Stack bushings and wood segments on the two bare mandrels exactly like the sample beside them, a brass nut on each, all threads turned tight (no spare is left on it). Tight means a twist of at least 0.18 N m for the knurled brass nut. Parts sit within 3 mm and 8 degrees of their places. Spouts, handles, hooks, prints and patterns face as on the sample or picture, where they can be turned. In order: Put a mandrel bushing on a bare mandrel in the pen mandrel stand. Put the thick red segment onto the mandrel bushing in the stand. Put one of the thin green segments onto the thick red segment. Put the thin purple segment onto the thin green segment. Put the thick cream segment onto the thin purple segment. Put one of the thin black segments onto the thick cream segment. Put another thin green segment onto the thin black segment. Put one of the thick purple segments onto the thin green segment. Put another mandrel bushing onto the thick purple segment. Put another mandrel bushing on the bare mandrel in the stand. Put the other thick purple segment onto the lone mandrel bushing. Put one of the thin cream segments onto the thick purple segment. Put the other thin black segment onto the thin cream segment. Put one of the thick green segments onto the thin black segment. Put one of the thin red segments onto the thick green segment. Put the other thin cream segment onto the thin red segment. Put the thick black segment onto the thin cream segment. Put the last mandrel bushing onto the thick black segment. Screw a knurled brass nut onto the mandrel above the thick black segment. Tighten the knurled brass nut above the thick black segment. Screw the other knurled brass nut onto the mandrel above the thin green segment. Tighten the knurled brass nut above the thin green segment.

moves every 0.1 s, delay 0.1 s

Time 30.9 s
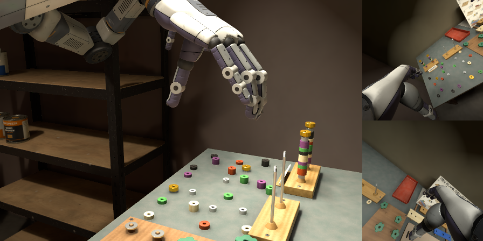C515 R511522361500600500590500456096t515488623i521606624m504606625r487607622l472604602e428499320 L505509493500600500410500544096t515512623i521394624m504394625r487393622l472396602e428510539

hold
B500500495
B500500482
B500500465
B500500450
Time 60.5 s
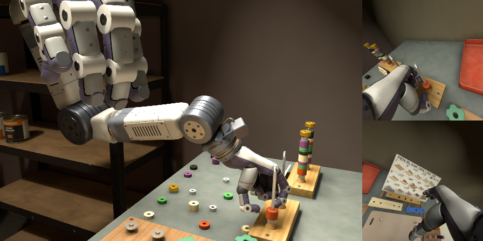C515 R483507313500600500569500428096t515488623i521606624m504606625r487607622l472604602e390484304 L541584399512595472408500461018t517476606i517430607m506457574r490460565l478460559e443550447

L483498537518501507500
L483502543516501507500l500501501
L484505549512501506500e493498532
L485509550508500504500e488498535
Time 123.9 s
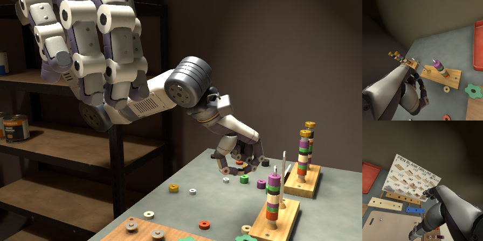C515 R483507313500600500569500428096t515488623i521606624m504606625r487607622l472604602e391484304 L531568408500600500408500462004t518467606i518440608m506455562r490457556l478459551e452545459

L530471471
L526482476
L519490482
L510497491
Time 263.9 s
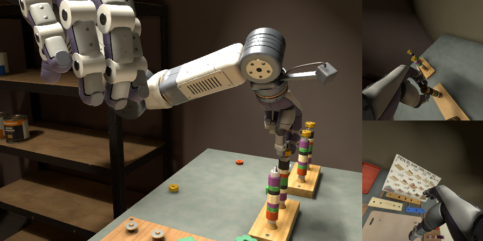C515 R483507313500600500569500428096t515488623i521606624m504606625r487607622l472604602e391484304 L554558415501600500440500420020t515473624i524437626m506437626r490460566l479461560e473533441

L499500500500538501500t501490498i499503499m500504498r500500498l500500498e492505540
L499500500500548500500t501488497i499504498m500505497r500500497l501500497
L500500500500554500500t500491498m500505498
L500500501499556500500t500490497i499506498r500500497l501499497
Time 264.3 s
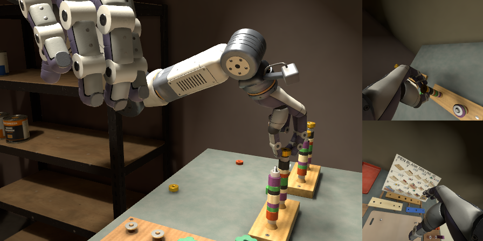C515 R483507313500600500569500428096t515488623i521606624m504606625r487607622l472604602e391484304 L554558415500600501407500463018t516470624i524437625m506437625r490460564l479461557e470534455

L500499501499557500500t500489497m500506498r500500497
L500499501499556500500t500488497l501500498
L500499500499557500500i499507498r500500497l500500498
L500499501499556500500m499507497l500500498
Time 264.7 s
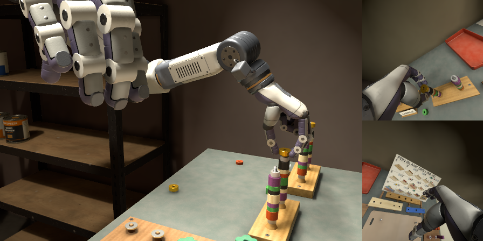C515 R483507313500600500569500428096t515488623i521606624m504606625r487607622l472604602e390484304 L554558415500600501407499537018t516470624i524437625m507437625r490460561l479460555e469529474

L500499501499556500500
L501499501499556500500t500489497r500499498l500499498
L501499501499556500500
L501499501499556500500
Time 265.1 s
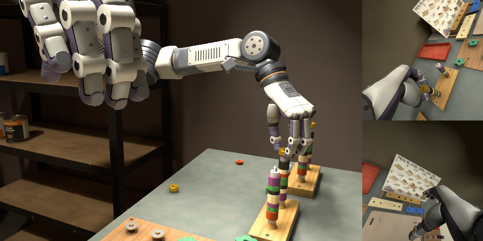C515 R483507313500600500569500428096t515488623i521606624m504606625r487607622l472604602e390484304 L554558415500600501458499591017t516470624i524437625m506437625r490460558l478460552e475519480

L501499500499551501500t499489497r500499499l500499499
L501499500499544501500
L500499500500529500500
L500499500500513500500m500506498r500499499
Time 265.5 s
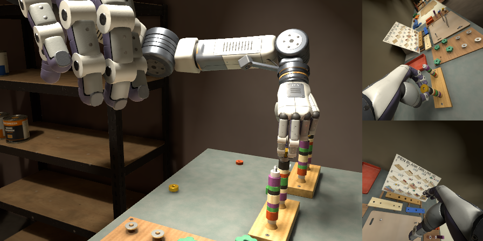C515 R483507313500600500569500428096t515488623i521606624m504606625r487607622l472604602e391484304 L554558415500600500522500598017t516470624i524437625m506438625r490459557l478458551e486512467

L500499501
Lt498492498i499505499m500504499
Lt498493498r499499499
L500499500500502500500t499489497i498507498m500507498r499499500
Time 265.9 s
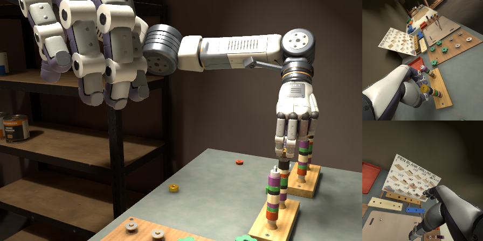C515 R483507313500600500569500428096t515488623i521606624m504606625r487607622l472604602e391484304 L554558415500600500528500596018t515470624i524437625m506437625r490458556l478458551e488510464

L500500500500507500500t500481493i498511496m500510495
L501500501500513500500t501480493m500511495
L501500501500517500500t501479493i498512496m500512495
L501500500501520500500t501479493i498513496
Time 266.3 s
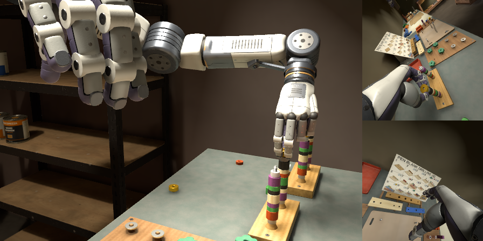C515 R483507313500600500569500428096t515488623i521606624m504606625r487607622l472604602e391484304 L554558415500600499539500592016t515469624i524438625m506437625r490457556l478458551e490509461

L501500500501520500500t501476491i497514495m500514494
L500500500500518500500t502474490i497515495m499515494r500500499
L500500501500512500500
hold
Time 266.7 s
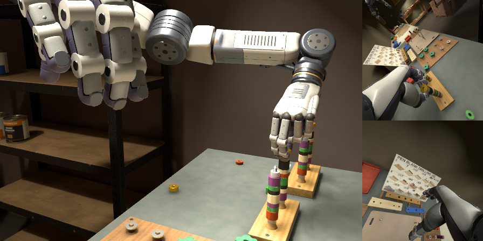C515 R483507313500600500569500428096t515488623i521606624m504606625r487607622l472604602e391484304 L554558415500600499560500580016t515469624i524438625m506438625r490457556l478458551e494503452

hold
hold
L501500500500499500500t501482494i498510497m500509496
Lt500496499i500502499m500502499
L501500500500497500500t500502500i500498500m500499500
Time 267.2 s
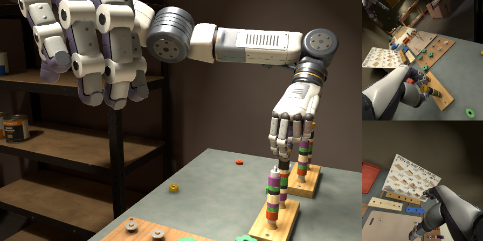C515 R483507313500600500569500428096t515488623i521606624m504606625r487607622l472604602e391484304 L554558415500600500562500579016t515469624i524438625m505438625r490457556l478458551e495501450

L500500500500495500500t500504500i500497500m500497500
L500500500500488500500t500506500i500494500m500494500r500500501l500500501
L500500500500479500500t500506500i499494500m500494499r500500503l500501504
L500501501501464500500t500503500i499496500m501496500r500501504l500501503
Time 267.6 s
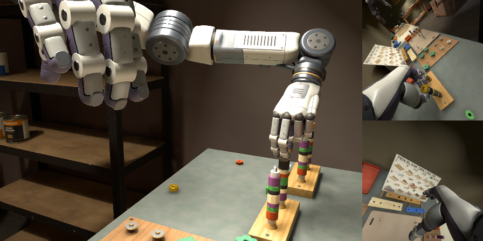C515 R483507313500600500569500428096t515488623i521606624m504606625r487607622l472604602e391484304 L554558415500600500555500583023t514473624i524434625m505434626r490457556l478458551e494504453

L499500501500452500500i499499500r500502507l501502505
L498499501499444500500r500501504l500500503
L499499500499442500500r500499503l500500503
L499499499499443500500m500501500r500500502l500500502e469519534
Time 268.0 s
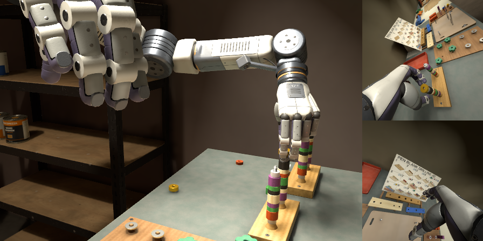C515 R483507314500600500569500428096t515488623i521606624m504606625r487607622l472604602e391484304 L554558416500600501500499600031t514476624i523431626m506430626r490459563l478460556e484514471

L499500498499444500500r500501503e470526515
L499500499499444499500e473529502
L500501499500444500500l501500501
L500500499500443500500
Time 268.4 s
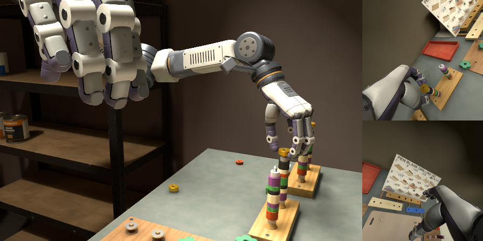C515 R483507313500600500569500428096t515488623i521606624m504606625r487607622l472604602e390484304 L553558415500600500431500572030t514476624i523431625m506431626r490460565l478460558e472523480

L500500499500442500500
L501500499500441500500l500501501
L501501498501442500500
L500501498501441501500
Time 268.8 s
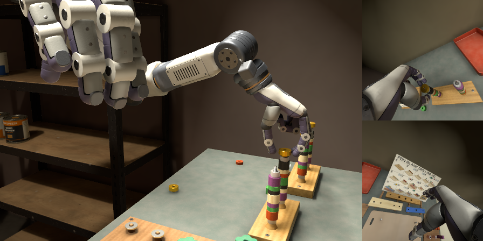C515 R483507314500600500569500428096t515488623i521606624m504606625r487607622l472604602e391484304 L554558416500600499400500503030t514476624i523431625m506431626r490460566l479460559e468532469

L499501498501442501500
L499500498501450501500l501500500
L499500498501461501500t501497501i500504500m500504500
L500500499501475501500t501496501i500505500m500506500
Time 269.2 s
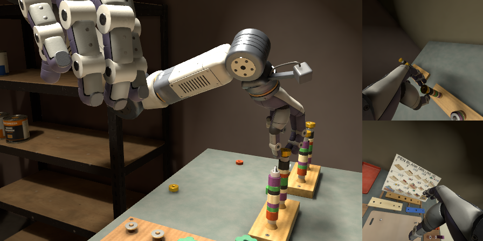C515 R483507313500600500569500428096t515488623i521606624m504606625r487607622l472604602e391484304 L554558415501600499425500434030t514476624i523431625m506431626r490460566l478461560e471534448

L500500499501486501500t500496500i500505500
L500500500501497501500t500494500i500506500m500506500
L500500500501504500500t500494500i500505500m500501500
L499500500500516500500t500500499i500506500
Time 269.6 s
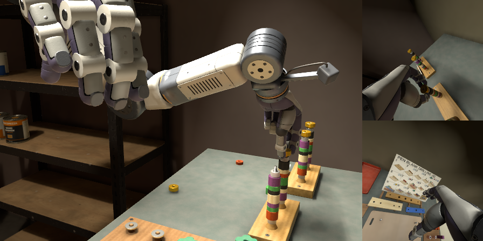C515 R483507313500600500569500428096t515488623i521606624m504606625r487607622l472604602e391484304 L554558415500600500443500418021t515472625i523436626m506436626r490460566l479461560e473532440

L499500500500527500500t500495498i500502499m500503498
L499501500500540501500t501491497i499504498m500507497r500500498l500500498
L500500500500549500500t501488497i499505497r500500497l501500497e491502551
L499500500500555500500
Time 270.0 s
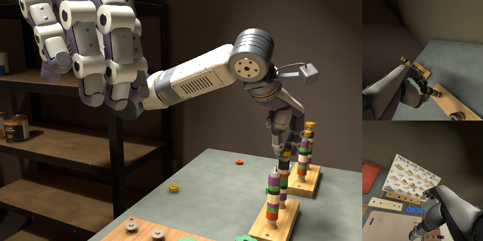C515 R483507313500600500569500428096t515488623i521606624m504606625r487607622l472604602e390484304 L554558415500600500419500441019t515471624i524437626m506437625r490460566l479461559e470535449

L499499501499556500500t500488497i499506498r500500497l501499497
L500499500499557500500t500487497m499507498r500500497
L500499500499556500500i499508498l500500498
L500499501499556500500r500500497l500500498
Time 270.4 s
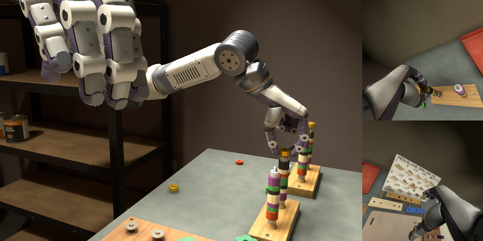C515 R483507314500600500569500428096t515488623i521606624m504606625r487607622l472604602e390484304 L554558415500600501401499512017t516470624i524437625m506437625r490460562l479460555e468532470

L500500501499556500500l500500498
L500500501499557500500m500508497r500499497l500499498
L501500501499556500500e522480494
L501500501499555501500
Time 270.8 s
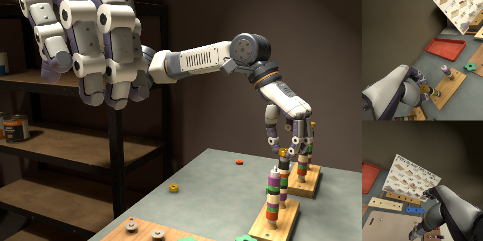C515 R483507313500600500569500428096t515488623i521606624m504606625r487607622l472604602e390484304 L553558415500600501437499577017t516470624i524437625m506438626r490460559l479460553e473521480

L501500500499555501500t499488496r500499498l500499498
L500499500500550500500
L500499500500542500500t495489497i498507498m501506498r500499499
L499499501500528500500r500498499
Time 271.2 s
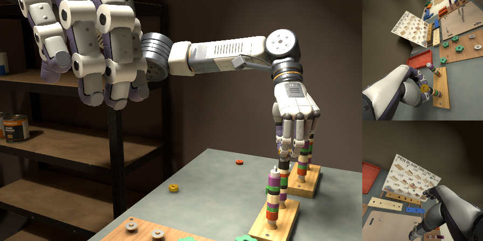C515 R483507313500600500569500428096t515488623i521606624m504606625r487607622l472604602e390484304 L554558415500600500504500600016t518470624i524437625m505439625r490459557l478459551e484514470

L499499501t495487496i498509497
Lm500504498
Lt499487496
L498499501500500500500
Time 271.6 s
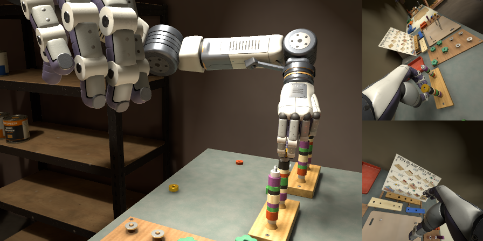C515 R483507313500600500569500428096t515488623i521606624m504606625r487607622l472604602e391484304 L554558415500600500528500596016t514470624i523436626m506440625r490457556l478459551e488510463

L498499501t500493498i499506498m500502499
L498500501500499500500t500499500i500501500m500501500
L498500502501497500500t500502500i500498500m500498500
L498500502501493500500t500504500i500496500m500496500
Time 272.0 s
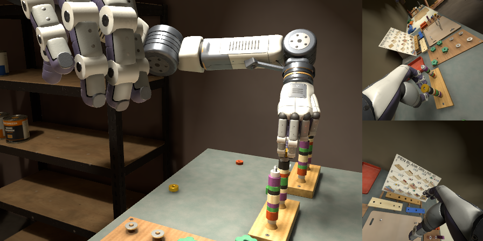C515 R483507313500600500569500428096t515488623i521606624m504606625r487607622l472604602e391484304 L554558415500600499527501596018t514470624i523435626m505440625r490457556l478459551e488510463

L498500502500485500500t500507500i500493500m500490500r500501501l500501501
L499500501500469500500t501506500m501490500r500501502l501503503
L499500501500455500500t501503500i500498500r500502506l501502505
L499500500500447500500m501498500r500501504
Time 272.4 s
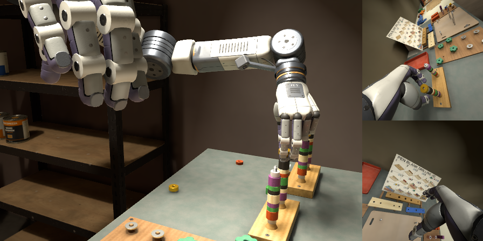C515 R483507313500600500569500428096t515488623i521606624m504606625r487607622l472604602e391484304 L554558416499600501499499600033t514477624i523429626m506429626r490458557l478461552e485514469

L499499499500447499500m500501500r500503504l500500503e472517529
L499499498500447499500r500502503l500499503
L499500498499447500500r500502503
L500500499499448500500l500500503e485521492
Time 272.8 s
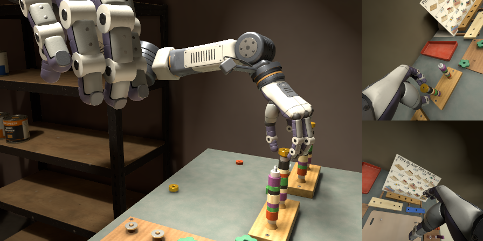C515 R483507314500600500569500428096t515488623i521606624m504606625r487607622l472604602e391484304 L553558416500600501433499574032t515477624i523430626m506429626r491461563l479461557e474520481

L501500499500447500500r500500502
L501500499500447500500
L500500498500451500500r500499501
L500500499501462500500
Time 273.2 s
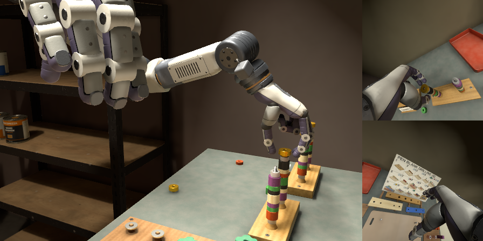C515 R483507314500600500569500428096t515488623i521606624m504606625r487607622l472604602e391484304 L553558415500600499401500513032t515477624i523430626m506429626r491461565l478461559e469529475

L500500499501475500500r499499501
L500501500501488500500
hold
hold
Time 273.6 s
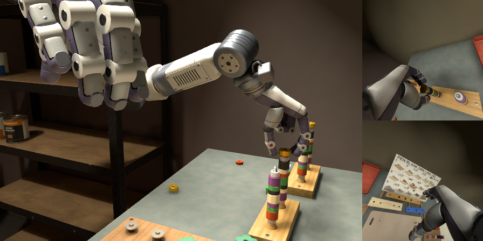C515 R483507313500600500569500428096t515488623i521606624m504606625r487607622l472604602e391484304 L553558415501600500402501483032t515477624i523430626m506429626r490460566l478461559e470533466

hold
Lt500497500i500505500m500504500
Lt500488500i500513500m500512500
Li500513500m500512500
Lt500490500i500507499m500506499
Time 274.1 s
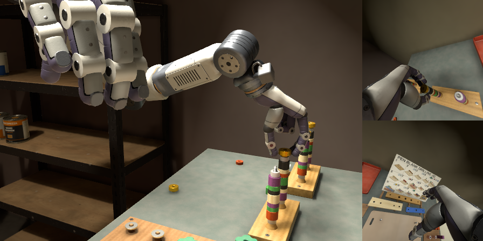C515 R483507313500600500569500428096t515488623i521606624m504606625r487607622l472604602e391484304 L553558415500600500401500483025t515473624i524434626m506433626r490460566l478461559e470533465

Lt501497498
L499501500t502486495i498508497m500507496r500499498l501500498
Lt503476490i497514495m499512494r500500497
Lt503472489i497516494m499514493l501499497
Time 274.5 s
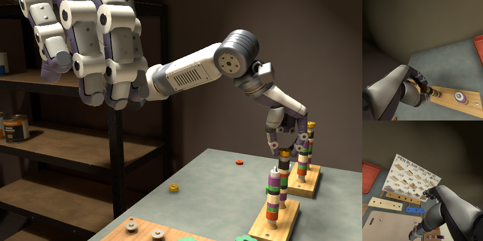C515 R483507313500600500569500428096t515488623i521606624m504606625r487607622l472604602e391484304 L553558415500600500401500483018t515470624i524437626m506437626r490460566l478461559e470532465

Li497517494m499514494r500500497
L500500500500505500500r500500497l501500498
L500500501500510500500l500500498
L499500501500516500500r500500497l500500498
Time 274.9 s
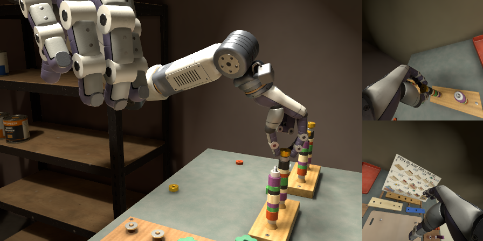C515 R483507313500600500569500428096t515488623i521606624m504606625r487607622l472604602e391484304 L553558415500600500401500485016t514469624i524438626m505438625r490460562l479460556e470532466

L499500501500520500500
L500500500500522500500r500499497l500499498
L500499500500522500500
L499499500500520500500t498473489i498518493m501511495r500499498l500499498
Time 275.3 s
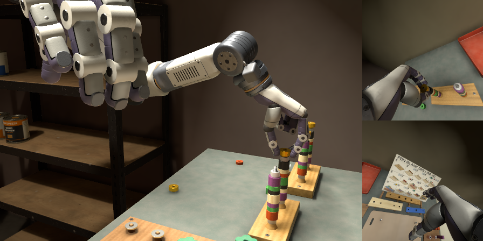C515 R483507314500600500569500428096t515488623i521606624m504606625r487607622l472604602e391484304 L553558415500600500400500509015t518469624i523437626m505439625r490460559l478460554e469530472

L499500500500519500500
L499500499500517500500t494474490r500499498l500499498
L499499499499515501500
L499499499499513501500
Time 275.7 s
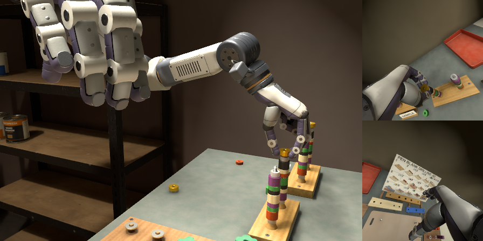C515 R483507314500600500569500428096t515488623i521606624m504606625r487607622l472604602e391484304 L554558416501600500406500534014t522468624i525438626m505440625r490459557l478459552e470527478

L499500500500511500500t491475490r500498499
L499500501500508500500i497515494m500513494
L499500502500505500500
L500500503500503500500t492475490i497512496m500515494
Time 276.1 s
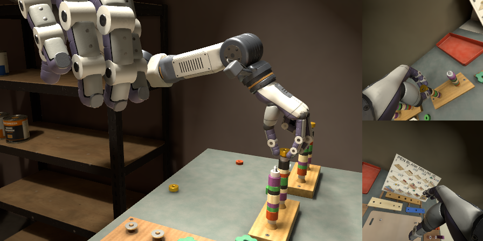C515 R483507313500600500569500428096t515488623i521606624m504606625r487607622l472604602e390484304 L553558415500600500412500548013t520467624i525441625m506437625r490457555l478458551e470525480

hold
Lt491476489m499516493
hold
Lt493476490i498508497
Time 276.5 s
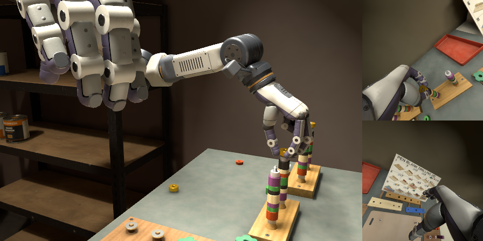C515 R483507313500600500569500428096t515488623i521606624m504606625r487607622l472604602e390484304 L553558414500600499414500550012t518467624i524443625m507436626r490457555l478458551e470525480

hold
Lt493477490m500518492
Lt495486495i499505498m500511495
Lt499498499i500501499m500502499
Lt500502500i500498500m499498500
Lt500504500i500497500m499497500
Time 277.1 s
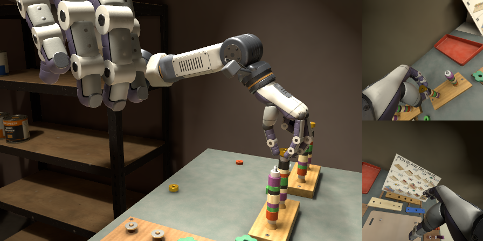C515 R483507313500600500569500428096t515488623i521606624m504606625r487607622l472604602e391484304 L553558414500600499414500550014t518467624i524442625m506434626r490457555l478458551e470525480

Lt498508500i500490500m499493499r500501501l500501501
L502500503t497509500i500489500m500493499r500503503
Lt497506501i499489500m500497500r500501505l501502505
Li499494500m501501500r500501504l501501504
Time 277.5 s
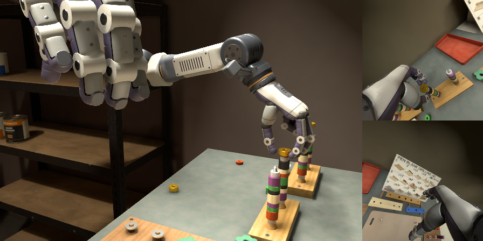C515 R483507314500600500569500428096t515488623i521606624m504606625r487607622l472604602e391484304 L553558415500600499414500550031t516476624i525432625m506427625r490459557l478459552e470525480

Li499499500r500501507l501501506
Li500502500r500501505
Lr500501505l500501504
Ll500500502
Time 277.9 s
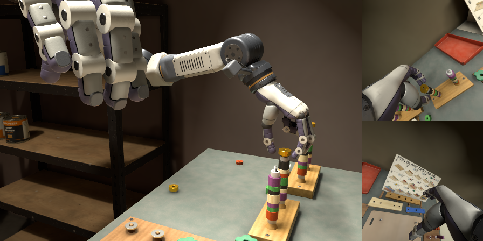C515 R483507313500600500569500428096t515488623i521606624m504606625r487607622l472604602e391484304 L553558415500600500413500550033t515477625i524429625m507429626r490460564l479460558e470525480

Ll500500501
hold
L500500500500492500500
L500500500500482500500
L500500499500470500500
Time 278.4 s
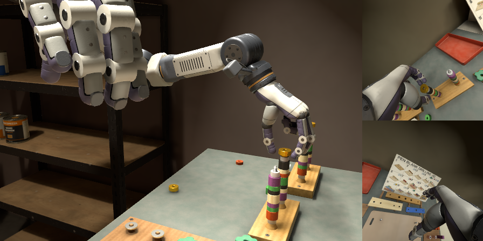C515 R483507314500600500569500428096t515488623i521606624m504606625r487607622l472604602e391484304 L553558415500600500412500547033t515477625i524430625m507429626r490460566l478461559e470525480

L500500499500460500500
L500500499501455500500
L500500498501453500500
L500499498500460500500
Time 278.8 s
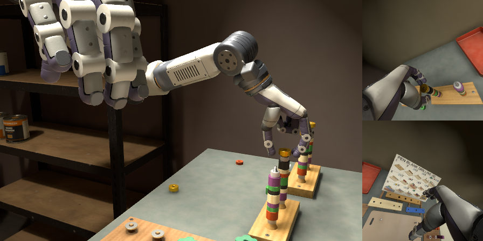C515 R483507314500600500569500428096t515488623i521606624m504606625r487607622l472604602e391484304 L553558415500600499400500501033t515477625i524430625m507429626r490460566l478461559e469531470

L500499499500470500500
L500500500501483500500
L500500500501493500500
hold
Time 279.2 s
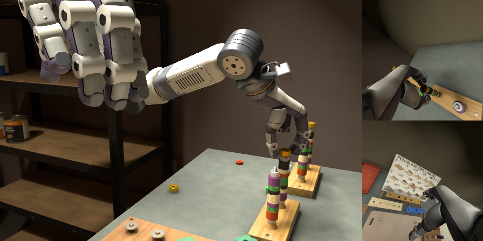C515 R483507313500600500569500428096t515488623i521606624m504606625r487607622l472604602e391484304 L553558415500600499409500459033t515477625i524430625m507429626r490460566l478461559e470534458

hold
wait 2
Lt500495500i500503501m500504500
Lt500487500i500511501m500513500
L500501500t500487500i500512500
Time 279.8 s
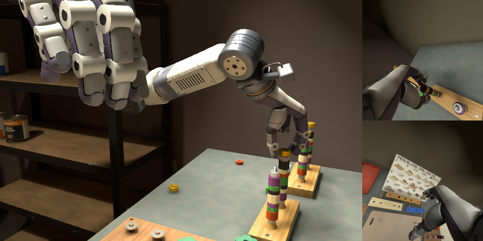C515 R483507313500600500569500428096t515488623i521606624m504606625r487607622l472604602e391484304 L553558415500600500409500458029t515475625i524431626m507431626r490460566l478461559e471534458

Lt500496499i499503499m500502499
Lt501488495i499504497m499504496r500499498l501500499
Lt502478491i498508496m499509494r500500497l501500497
hold
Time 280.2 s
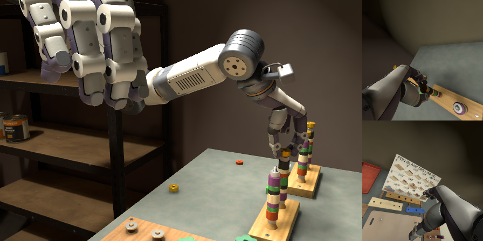C515 R483507313500600500569500428096t515488623i521606624m504606625r487607622l472604602e391484304 L553558415500600500409500458018t515469624i524436625m506435625r490460565l479461559e471534458

L500500501500505500500t501482494r500500497
L500499501500511500500r500500497l500500498
L500499501500518500500m500509497l500500498
L500500501500521500500t500481493i498510497m500510496r500500497l500499498
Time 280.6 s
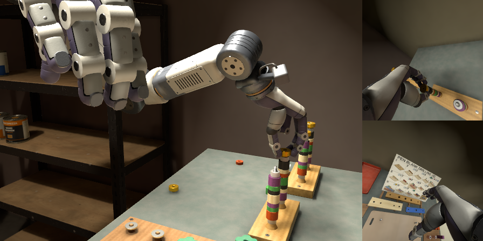C515 R483507313500600500569500428096t515488623i521606624m504606625r487607622l472604602e391484304 L553558415500600500406500467017t516468624i524436625m506436625r491460561l479461556e470534460

L500500501500523500500t500478492i498511497m500511496r500500497l501499498
L500500501500522500500t499476490i498512496m500512495l500499498e499492524
L500499500500521500500t498475490i498513496r499499498l500499498
L500499500499520500500r499499498l500500498
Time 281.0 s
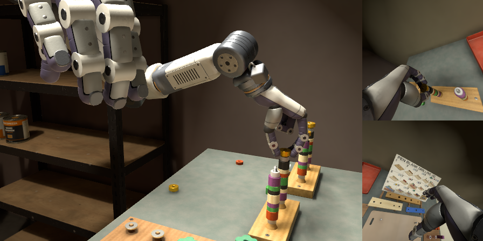C515 R483507314500600500569500428096t515488623i521606624m504606625r487607622l472604602e391484304 L553558415500600500400500496016t518468624i524436625m506438624r491460559l479459553e469532468

L500499499499518500500l500499498
L500500499500516500500
L500500499500513500500t496475490i498514495m500510496r500498499
L500499499499511500500
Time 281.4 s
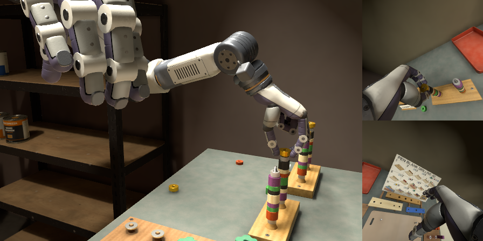C515 R483507314500600500569500428096t515488623i521606624m504606625r487607622l472604602e391484304 L553558416500600500402500519016t520468624i524436625m506438624r490459557l478458551e469529474

L500499499499508500500
L500500499500506500500t493475490m500509496
L499500499500504500500
hold
